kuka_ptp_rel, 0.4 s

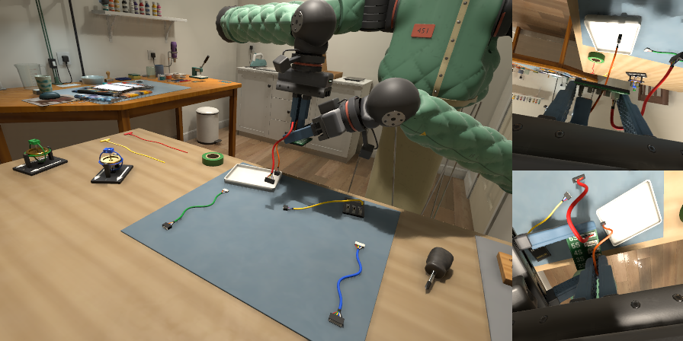R joints 79 43 -84 107 -101 91 -121, 760 -166 157, 3 -2 -100, 6 -100 2, 5. L joints 43 18 -47 97 79 -62 143, 775 -159 140, 4 -87 -49, 100 5 0, 59. Torso joints 702. Camera 1342 119 338, -75 -50 -43, -58 81 6

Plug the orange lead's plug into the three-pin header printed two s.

R: PTP_REL {A1 -0.23, A2 -0.06, A3 -0.12, A4 -0.06, A5 -0.24, A6 -0.21, A7 0.03}
R: GRIP(0.0)
L: GRIP(49.1)
